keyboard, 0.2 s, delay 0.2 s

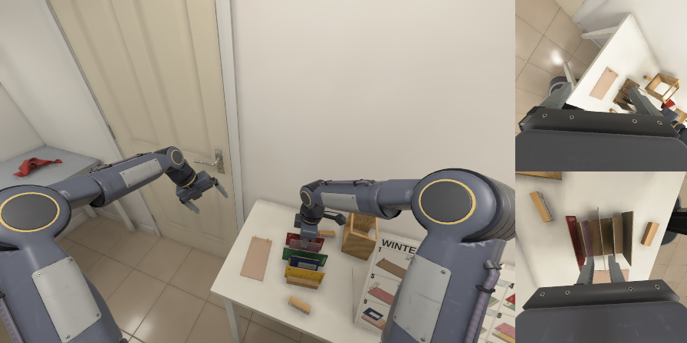R 164 618 409, 0 100 0, -22 0 -97, 26. L -170 530 506, 41 91 11, 87 -42 24, 110. Base. Camera 774, 0 61 79, 100 0 0

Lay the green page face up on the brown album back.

-
